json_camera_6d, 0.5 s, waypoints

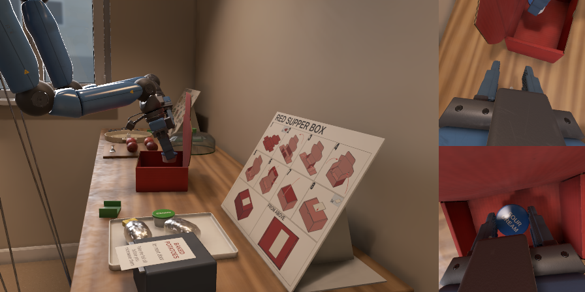R -165 25 1224, 33 91 23, 14 19 -97, 53. L -205 -79 1422, 35 82 -46, -93 23 -30, 40. Base. Camera 359, 4 -98 -19
{"right": {"position": [-0.165, 0.025, 1.224], "rotation": [0.931, -0.357, 0.068, 0.144, 0.188, -0.972], "gripper": 0.053}, "left": {"position": [-0.205, -0.079, 1.422], "rotation": [0.138, -0.529, -0.837, -0.926, 0.231, -0.298], "gripper": 0.040}, "base": [0.000, 0.000, 0.000]}

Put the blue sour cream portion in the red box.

{"right": {"position": [-0.158, 0.087, 1.239], "rotation": [0.931, -0.358, 0.067, 0.145, 0.197, -0.970], "gripper": 0.050}, "left": {"position": [-0.204, -0.078, 1.421], "rotation": [0.138, -0.529, -0.837, -0.926, 0.230, -0.298], "gripper": 0.040}, "base": [0.000, 0.000, 0.000]}
